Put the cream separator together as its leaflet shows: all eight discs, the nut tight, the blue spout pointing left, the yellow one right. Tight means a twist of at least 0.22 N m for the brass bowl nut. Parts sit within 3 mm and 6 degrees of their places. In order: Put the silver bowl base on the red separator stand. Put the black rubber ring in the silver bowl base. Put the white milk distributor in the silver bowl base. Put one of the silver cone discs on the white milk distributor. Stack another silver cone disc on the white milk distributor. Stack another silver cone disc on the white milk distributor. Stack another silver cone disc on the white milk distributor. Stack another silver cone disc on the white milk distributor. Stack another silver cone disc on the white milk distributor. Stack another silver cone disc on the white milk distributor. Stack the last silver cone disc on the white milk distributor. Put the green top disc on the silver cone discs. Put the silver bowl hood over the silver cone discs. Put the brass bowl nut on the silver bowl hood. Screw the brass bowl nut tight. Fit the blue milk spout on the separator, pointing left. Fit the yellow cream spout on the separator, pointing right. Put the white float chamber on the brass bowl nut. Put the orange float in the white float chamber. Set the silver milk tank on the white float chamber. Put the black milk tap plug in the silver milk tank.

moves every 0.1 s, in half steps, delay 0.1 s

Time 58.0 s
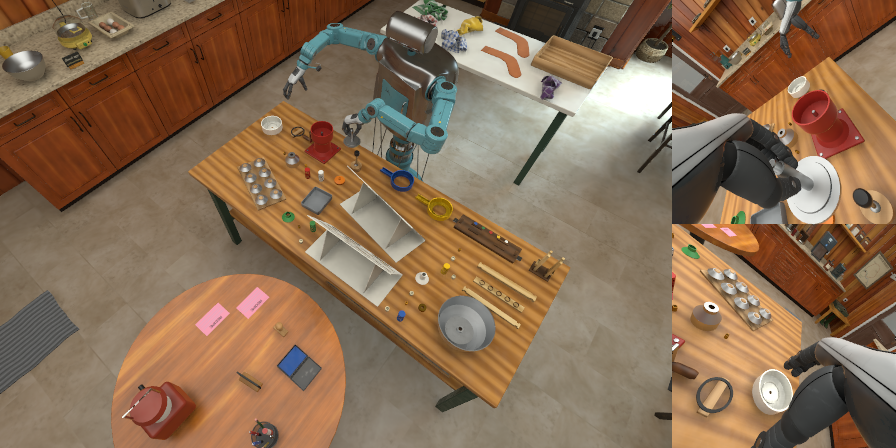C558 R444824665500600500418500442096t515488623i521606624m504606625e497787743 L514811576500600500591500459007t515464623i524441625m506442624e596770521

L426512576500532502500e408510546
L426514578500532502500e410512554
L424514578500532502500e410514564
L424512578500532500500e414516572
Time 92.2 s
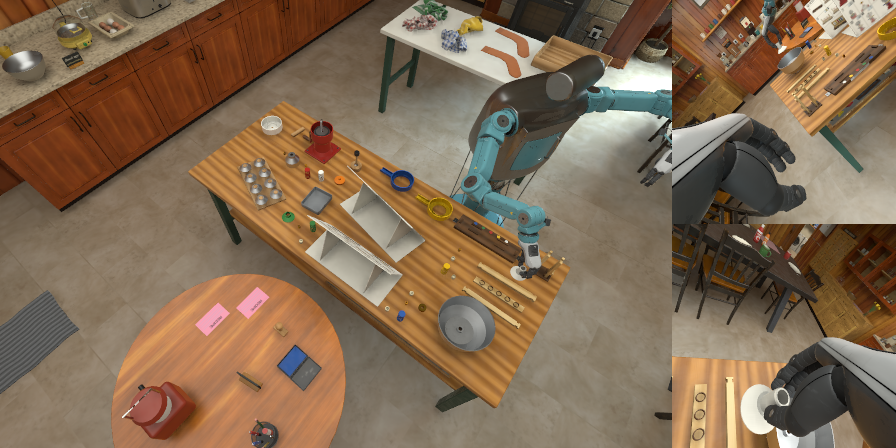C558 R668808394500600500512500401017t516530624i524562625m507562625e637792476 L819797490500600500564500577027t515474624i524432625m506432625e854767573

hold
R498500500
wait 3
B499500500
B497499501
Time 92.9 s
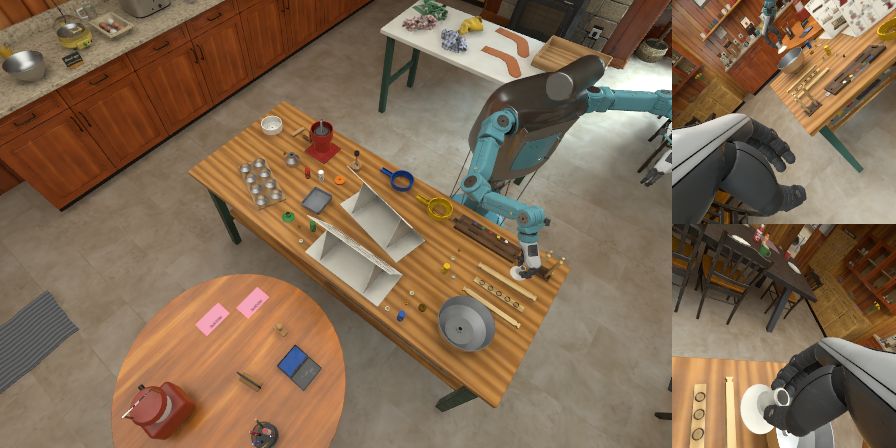C558 R668808394500600500511500401017t516530624i524562625m507562625e637792477 L819797490500600500564500577027t515474624i524432625m506432625e854767573

B494498502
B490496502
B487495503
B484495504
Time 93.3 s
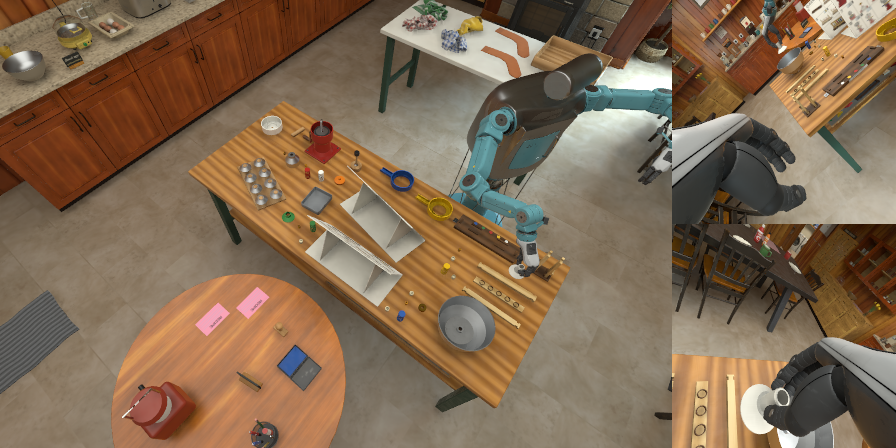C558 R667808396500600500512500401017t516530624i524562625m507562625e636792478 L818797493500600500564500577027t515474624i524432625m506432625e852767576

B481494505
B477493506
B474491506
B471490507
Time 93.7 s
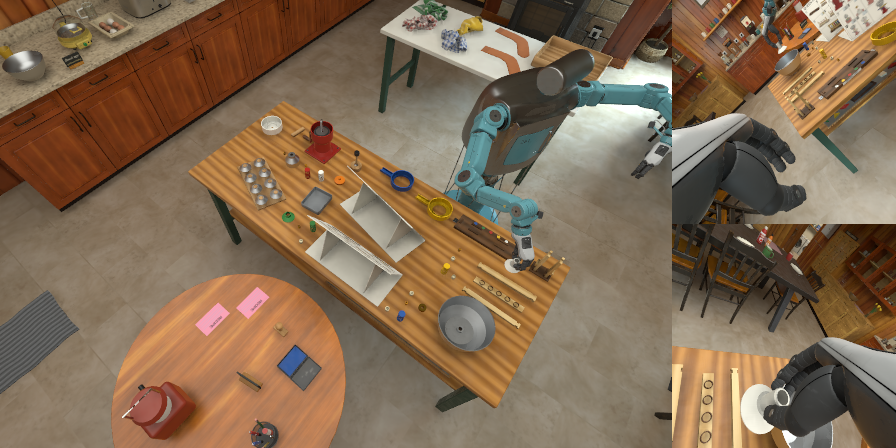C558 R664808403500600500514500401017t516530624i524562625m507562625e632792484 L814797502500600500563500578027t515474624i524432625m506432625e847767584

B469489508
B466489509
R500500502 B463488509
B460487510
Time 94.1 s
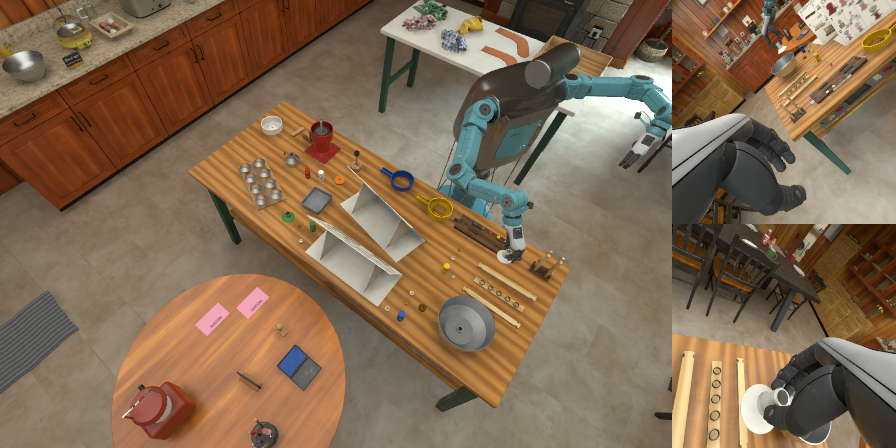C558 R659808413500600500516500401017t516530624i524562625m507562625e625792493 L806797516500600500561500580027t515474624i524432625m506432625e838767599

B457485511
B454484512
B452484512
B450483512
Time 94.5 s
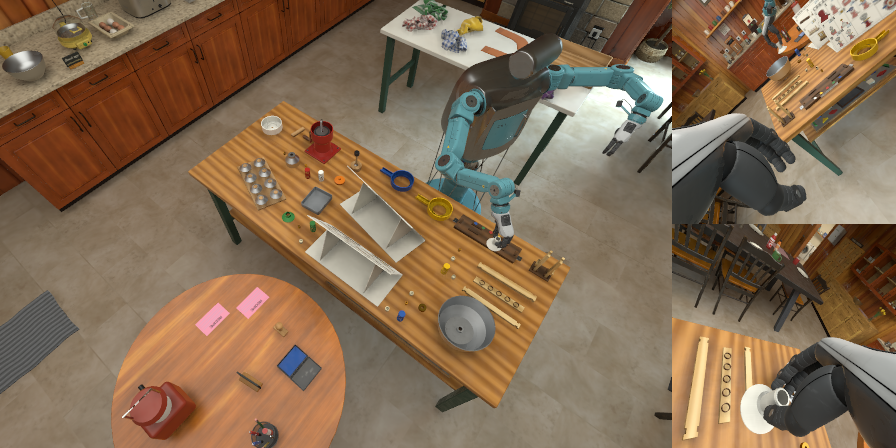C558 R652808427500600500519500402017t516530624i524562625m507562625e615792506 L795797535500600500558500582027t515474624i524432625m506432625e824767618

B447482513
B445481514
B443481514
B441480515
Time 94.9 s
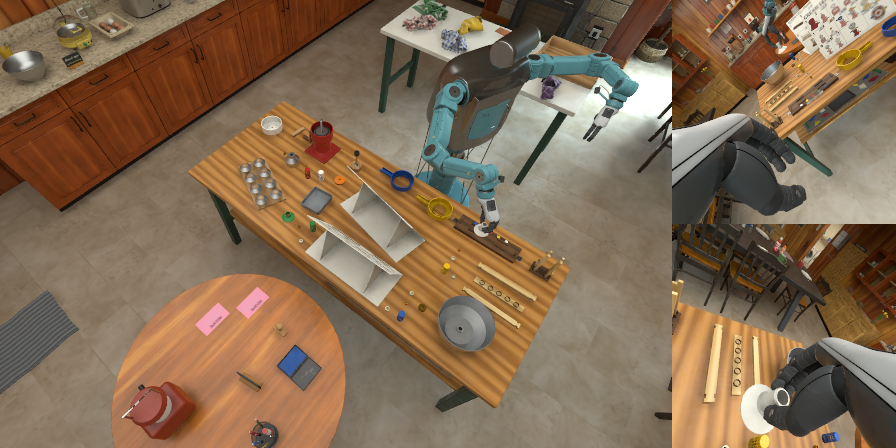C558 R642808444500600500523500403017t516530624i524562625m507562625e603792520 L781797557500600500554500584027t515474624i524432625m506432625e807767641

B440479516
B438479516
B436478516
B435478516
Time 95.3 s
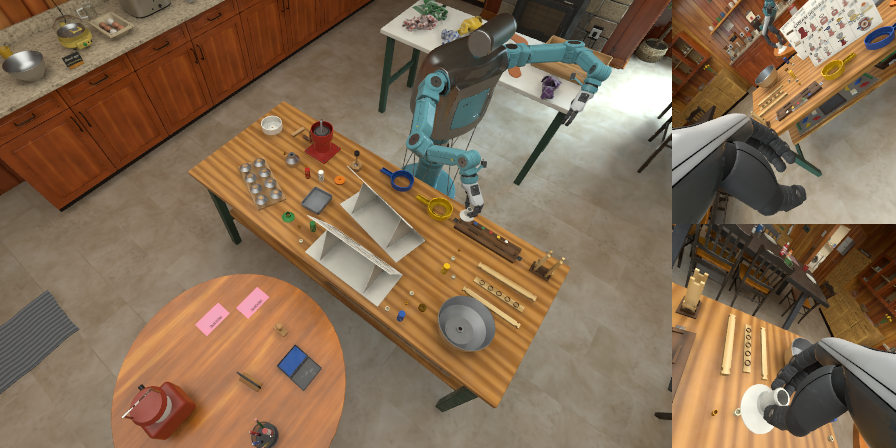C558 R631809462500600500528500404017t516530624i524562625m507562625e588792537 L764797582500600500550500586027t515474624i524432625m506432625e787767667

B433477517
B432477517
B431476517
B431476517
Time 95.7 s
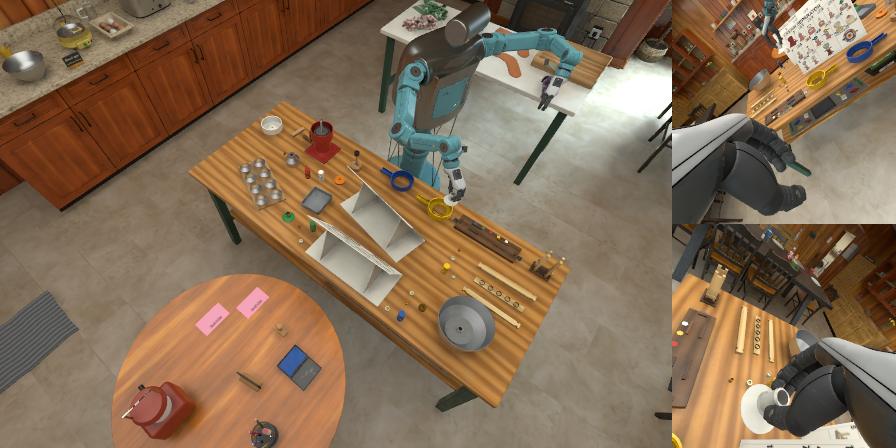C558 R617808482500600500533500406017t516530624i524562625m507562625e571792554 L744797609500600500546500589027t515474624i524432625m506432625e762767694

B430476518
B429476518
B429475518
Ri500498500m500497498 B429475518
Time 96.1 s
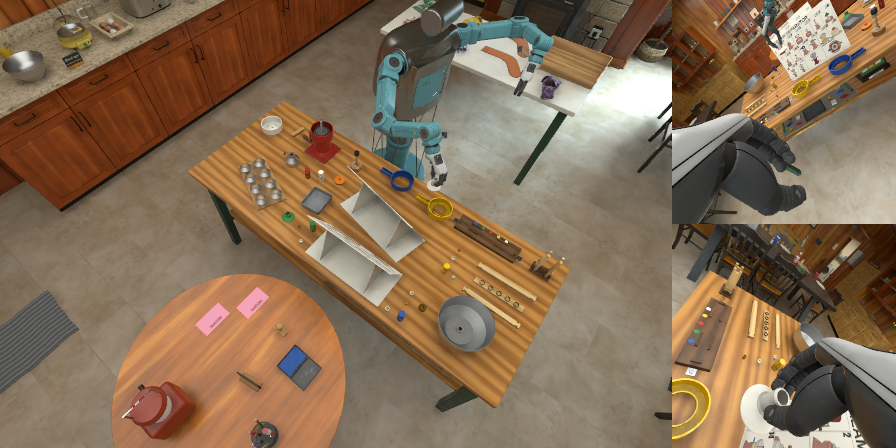C558 R601808502500600500538500407017t516530624i524562625m507562625e551792571 L721797636499600500541500591027t515474624i524432625m506432625e735767722

B428475518
B428476518
B428476518
B429476518
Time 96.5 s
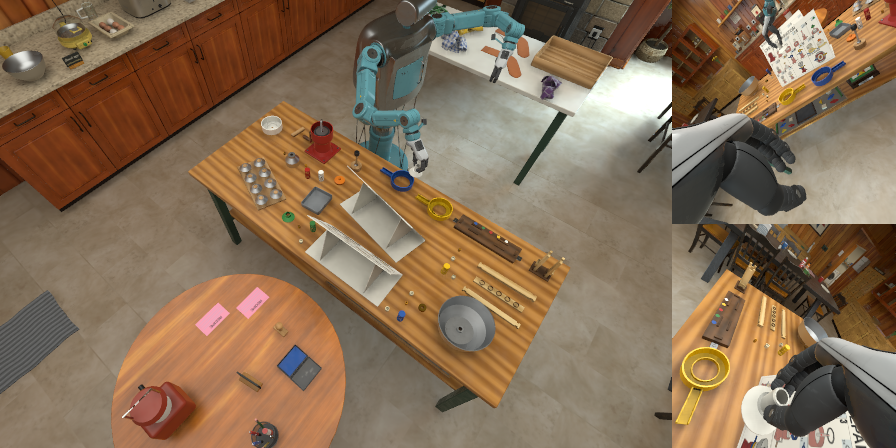C558 R584808522500600500543500410017t516530624i524562625m507562625e531792588 L696797662500600500536500593027t515474624i524432625m506432625e706767748

B430475518
B430476518
B431476517
B432477517
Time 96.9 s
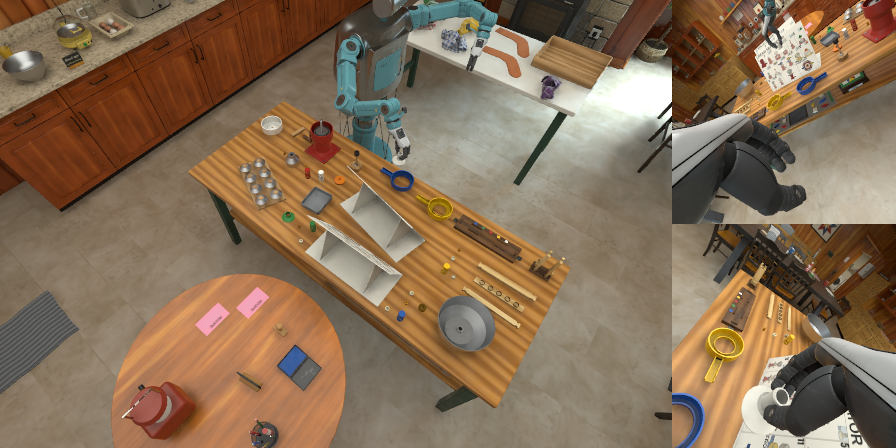C558 R567809540500600500548500412017t516530624i524562625m507562625e509792603 L671797686500600500531500595027t515474624i524432625m506432625e675767773

B433477517
B434477517
B435478516
B436478516
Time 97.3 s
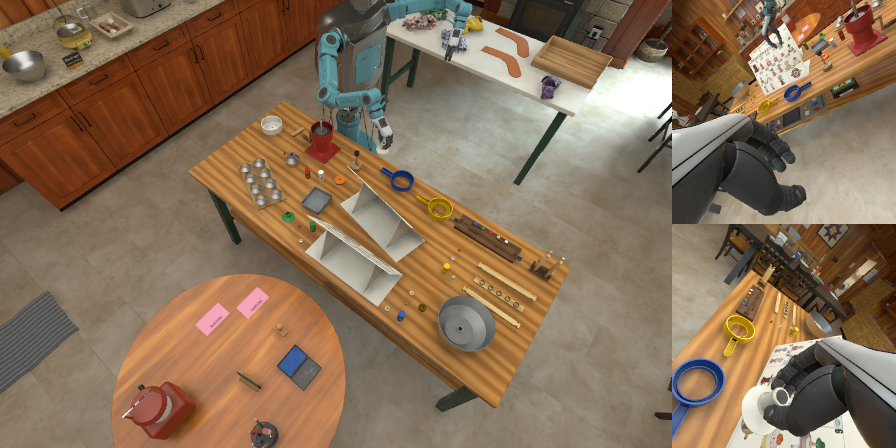C558 R549808556500600500552500415017t516530624i524562625m507562625e488792616 L646797707500600500526500597027t515474624i524432625m506432625e645767794

B438479516
B440480515
B442480514
B444481514
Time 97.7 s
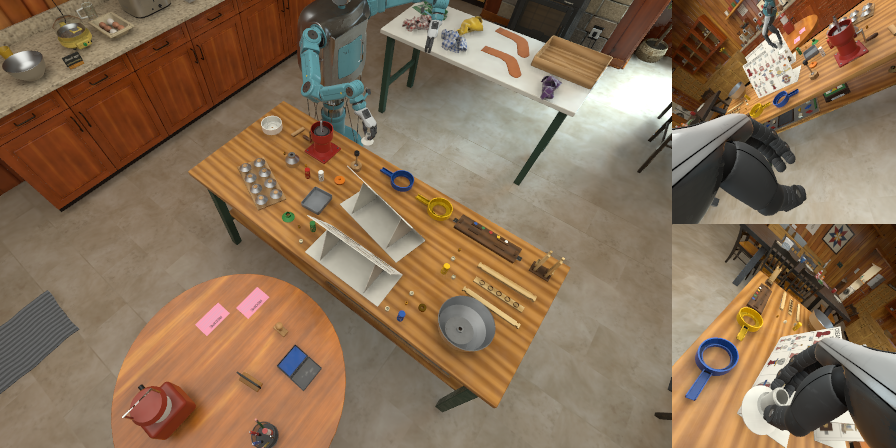C558 R532808570500600500556500417017t516530624i524562625m507562625e469792628 L622797726500600500521500598027t515474624i524432625m506432625e617767813

B447482514
B449482513
B451483512
B453484512
